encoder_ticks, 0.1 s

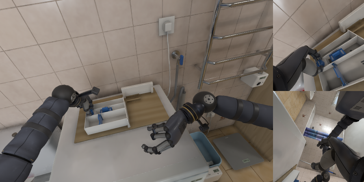R joints 33 42 -48 115 114 -49 -132, 421 10 129, 49 79 -37, -82 56 12, 64, tips 15 7 124, 24 87 125, 7 86 125, -10 40 66, -22 39 59. L joints 68 31 -66 68 54 -61 26, 714 194 73, -1 -1 -100, -98 17 1, 20, tips 16 -29 124, 24 -64 125, 6 -65 125, -10 -42 56, -22 -42 51. Torso joints 683. Base. Camera 183 99 548, 74 -22 -63, -38 -92 -12
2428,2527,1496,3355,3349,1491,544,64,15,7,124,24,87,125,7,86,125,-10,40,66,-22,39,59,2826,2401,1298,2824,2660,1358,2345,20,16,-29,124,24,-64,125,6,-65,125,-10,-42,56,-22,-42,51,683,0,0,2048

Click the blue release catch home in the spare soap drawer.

2428,2527,1496,3355,3349,1491,544,65,15,7,124,23,86,125,7,86,125,-10,40,66,-22,39,59,2826,2402,1298,2825,2660,1358,2345,5,16,-41,121,23,-58,124,6,-59,123,-10,-42,56,-22,-42,51,683,0,0,2048
